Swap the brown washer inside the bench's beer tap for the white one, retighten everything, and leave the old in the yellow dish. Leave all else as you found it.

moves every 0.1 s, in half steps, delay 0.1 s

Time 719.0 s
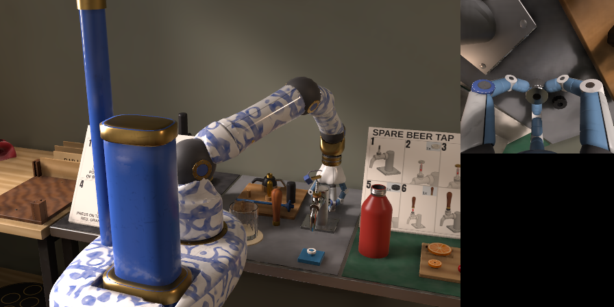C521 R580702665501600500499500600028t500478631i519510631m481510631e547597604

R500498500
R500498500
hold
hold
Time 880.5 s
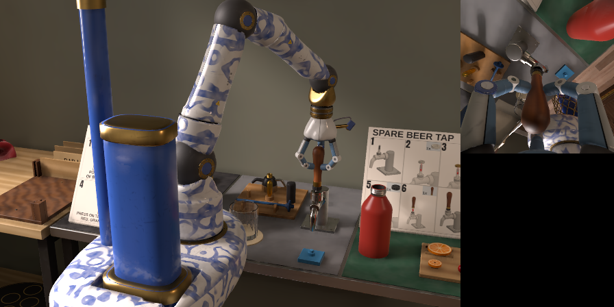C521 R563653622500600501477501403022t500481632i513511631m481507632e506547583

hold
Rt500506497i493497496m508494495
Rt500499500i499500500m501500500
Ri500501500m499500500
Rt500498500i501501500m499500500
Rt500498500m498500500
Rt500497499i502501499m498501499
Rt500494500i508503500m496504499
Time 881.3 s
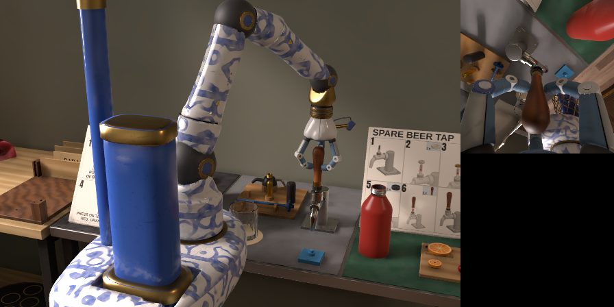C521 R563653622500600501477500403027t500478632i515512632m478508633e506547583

Rt500496501i508502501m497505500
Rm499504500
Ri503500501m500503501
R500492502
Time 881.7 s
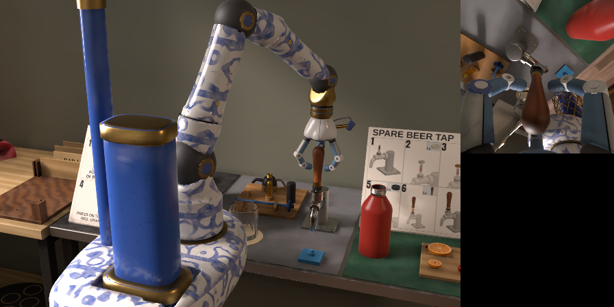C521 R563653622500600501476500403037t500473633i522514633m476512632e506547583

R498478502i501499500
R498460502500502500500
R500448500m501500500
R502442500t500495500i505502500m496503500
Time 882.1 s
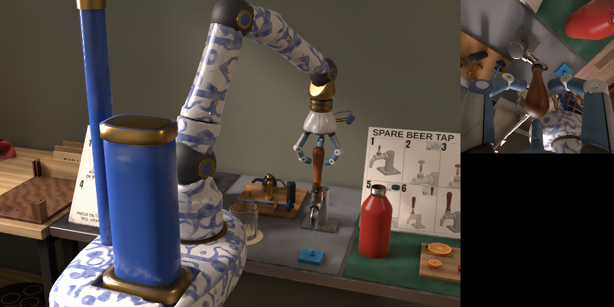C521 R563645622500600501476501403038t500473633i523513633m476513633e504546580

R500440500
R498442502503494494500t500495500
R498446500509484485500t500495505i507504507m493504507
R496452501514476476500t500492510i508505510m492504510
